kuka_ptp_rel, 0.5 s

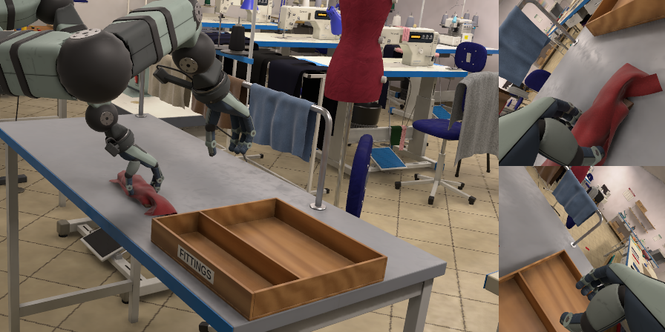R joints 114 77 84 115 71 6 -60, 477 -345 1037, 0 1 -100, 99 13 0, 38, tips 12 14 104, 18 65 105, 3 65 105, -11 66 102. L joints 103 1 47 98 42 29 -6, 503 -6 834, -1 -1 -100, -98 18 1, 40, tips 14 -14 104, 18 -66 105, 3 -66 105, -10 -64 102. Torso joints 750. Base. Camera -175 -1245 1354, 59 75 -30, 80 -60 9

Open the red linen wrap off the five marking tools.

R: GRIP(37.9)
L: GRIP(24.9)
